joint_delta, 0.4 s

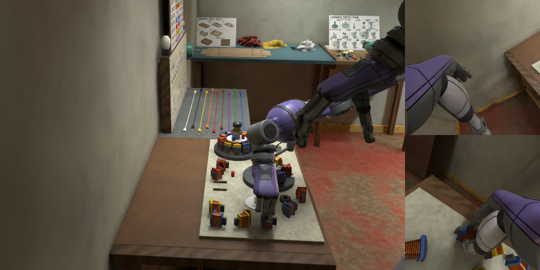R joints 57 27 -61 72 85 -62 -61, 462 -57 53, -1 0 -100, 4 100 0, 15, tips 15 25 124, 15 67 126, 6 43 74, -10 40 66. L joints 88 65 -50 124 71 -96 51, 420 242 414, 0 0 -100, -100 0 0, 96, tips 15 12 123, 21 -106 124, 4 -106 125, -13 -107 122. Torso joints 531. Base. Camera 645 870 684, 0 -92 -39, -100 0 1

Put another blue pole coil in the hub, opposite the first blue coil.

R497497500494499503494485t500508501i500491500m500500500r500500499 B500500500
